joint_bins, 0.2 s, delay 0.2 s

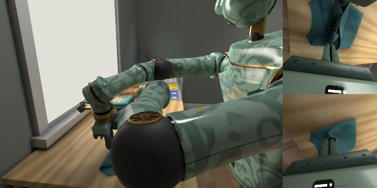R joints 106 -12 -98 52 129 -124 -73, 576 28 86, 0 -31 -95, -2 -95 31, 5. L joints 101 32 -92 124 95 -84 120, 454 29 86, 17 -31 -93, -1 -95 31, 4. Torso joints 177. Base. Camera 381 571 419, 15 -95 -27, -99 -15 -1

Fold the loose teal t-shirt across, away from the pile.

121 116 126 108 122 127 121 15 119 134 128 128 118 136 121 0 128 128 128 128
